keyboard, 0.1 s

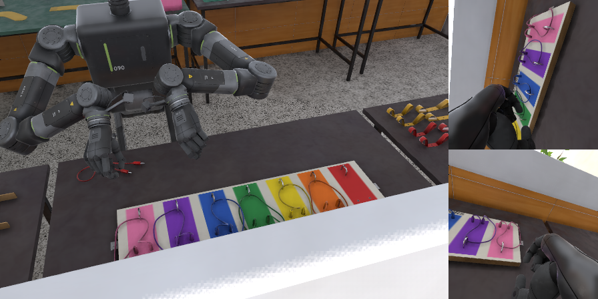R -295 658 675, 33 92 -20, -10 -17 -98, 12, tips 18 28 106, 18 66 108, 7 44 74, -10 40 66, -22 39 60. L -73 644 750, 54 84 -2, 3 0 100, 14, tips 18 -27 107, 17 -67 108, 7 -43 74, -10 -40 66, -22 -39 60. Base. Camera 748, -1 65 76, 100 1 0

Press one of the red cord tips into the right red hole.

R> a8 f3 w6 i2 e2 l3 index 0 1 0 L> x1
